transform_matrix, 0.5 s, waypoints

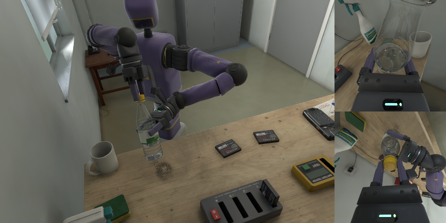R 366 162 255, 30 29 -91, -94 -9 -33, 30. L 407 194 149, 98 -20 -8, -22 -91 -36, 58. Camera 828 558 648, -66 -43 -61, -48 87 -10
right matrix: 0.176 -0.939 0.295 0.366 -0.952 -0.086 0.293 0.162 -0.250 -0.333 -0.909 0.255; gripper: 0.030
left matrix: 0.004 -0.219 0.976 0.407 -0.365 -0.909 -0.202 0.194 0.931 -0.355 -0.083 0.149; gripper: 0.058

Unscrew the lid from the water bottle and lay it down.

right matrix: 0.903 -0.314 0.292 0.366 -0.396 -0.873 0.284 0.161 0.166 -0.373 -0.913 0.256; gripper: 0.000
left matrix: -0.004 -0.218 0.976 0.407 -0.366 -0.908 -0.205 0.194 0.931 -0.358 -0.076 0.150; gripper: 0.048
